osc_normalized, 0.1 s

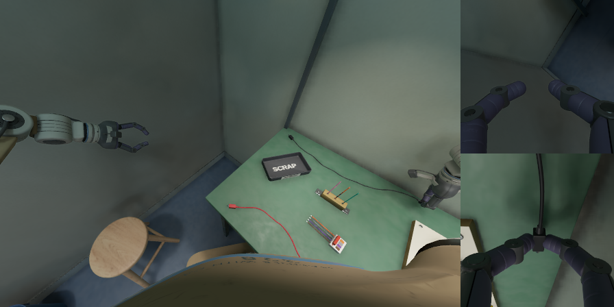R 182 -754 821, -19 -24 -95, 62 -78 7, 6, tips 0 -10 145, 0 13 146. L 568 243 940, 42 -62 -66, -77 15 -62, 23, tips 0 20 146, 0 -19 147. Base. Camera 96 -15 1372, 61 -11 -78, -17 -99 0

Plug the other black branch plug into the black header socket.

[-0.007, 0.007, 0.123, -0.029, -0.105, -0.020, 1.00, 0.000, 0.000, 0.000, 0.000, 0.000, 0.000, 0.001, 0.004, 0.000, 0.000, 0.000, 0.000, 0.64, 0.000, 0.000, 0.000, 0.000, 0.000, 0.000, 0.000, 0.000, 0.000]
